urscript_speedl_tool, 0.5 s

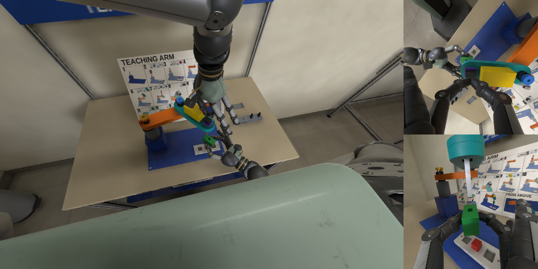R 36 553 289, -78 -1 63, 63 1 78, 20, tips 0 -19 145, 23 87 141, 0 18 146, -23 78 145. L 19 370 303, -1 100 0, -76 0 64, 0, tips 0 8 145, 23 -102 130, 0 -5 147, -23 -100 132. Base. Camera 1488, 0 86 51, 100 0 0

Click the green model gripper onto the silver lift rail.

speedl(in_tool([-0.001, 0.001, 0.025, 0.00, 0.00, 0.00]), a=5) # right
rq_move(246) # right
set_thumb([0.000, 0.000, 0.000]) # right
set_index([0.000, 0.000, 0.000]) # right
set_middle([0.000, 0.000, 0.000]) # right
set_ring([0.000, 0.000, 0.000]) # right
speedl(in_tool([0.000, -0.001, 0.000, 0.00, 0.00, 0.00]), a=5) # left
rq_move(255) # left
set_thumb([0.000, 0.000, 0.000]) # left
set_index([0.000, 0.016, 0.011]) # left
set_middle([0.000, -0.003, 0.001]) # left
set_ring([0.000, 0.016, 0.012]) # left
set_base([0.000, 0.000, 0.000])
